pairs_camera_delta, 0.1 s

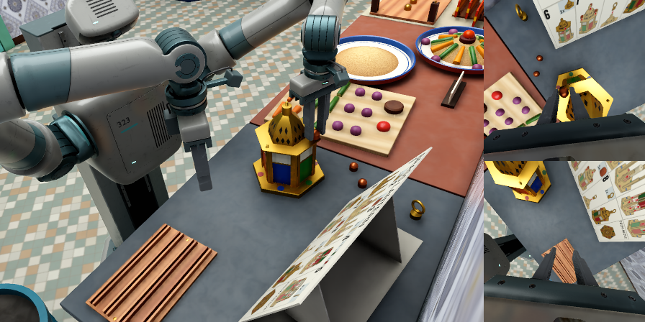R -76 28 804, 8 74 67, 23 64 -73, 42. L 182 -73 1015, 7 74 67, -84 41 -36, 27. Base. Camera 794, -8 -74 -67

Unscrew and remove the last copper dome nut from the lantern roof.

R: position x=+0 y=+0 z=+0 rotation rx=+0.1 ry=+0.0 rz=+0.0 | L: position x=+1 y=+0 z=+0 rotation rx=-1.5 ry=-14.7 rz=-13.2 grip=-12 | base forward=+0 left=+0 turn_left=+0.0
